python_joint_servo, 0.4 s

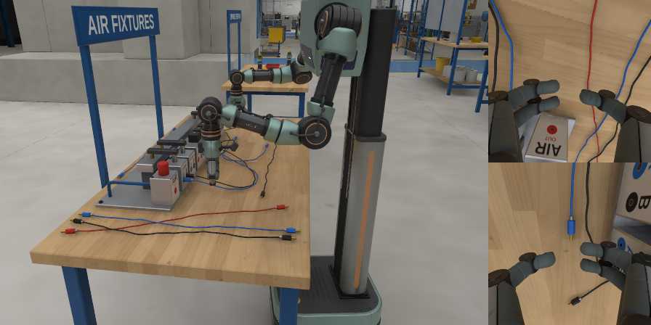R joints -8 44 102 43 -90 16, 384 -437 62, 0 0 -100, 99 -14 0, 29, tips 0 -26 129, 12 20 131, -12 20 130. L joints 9 12 100 12 -108 -86, 459 299 80, 0 0 -100, -4 100 0, 23, tips 0 21 129, 12 -20 130, -12 -20 131. Torso joints 811. Base. Camera 375 1413 584, -1 -93 -37, -100 2 -1
right.servo_j([-0.144, 0.772, 1.781, 0.757, -1.576, 0.282])
right.gripper.move(0.029)
right.move_thumb(0.000, -0.026, 0.129)
right.move_index(0.012, 0.020, 0.131)
right.move_middle(-0.012, 0.020, 0.130)
left.servo_j([0.156, 0.208, 1.741, 0.213, -1.892, -1.496])
left.gripper.move(0.023)
left.move_thumb(0.000, 0.021, 0.129)
left.move_index(0.012, -0.020, 0.130)
left.move_middle(-0.012, -0.020, 0.131)
torso.move(0.811)
base.move(0.000, 0.000, 0.000)

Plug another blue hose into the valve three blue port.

right.servo_j([-0.102, 0.672, 1.796, 0.666, -1.645, 0.385])
right.gripper.move(0.020)
right.move_thumb(0.000, -0.018, 0.127)
right.move_index(0.012, 0.015, 0.129)
right.move_middle(-0.012, 0.015, 0.128)
left.servo_j([0.155, 0.208, 1.742, 0.213, -1.892, -1.496])
left.move_index(0.012, -0.020, 0.131)
base.move(0.000, 0.000, 0.001)
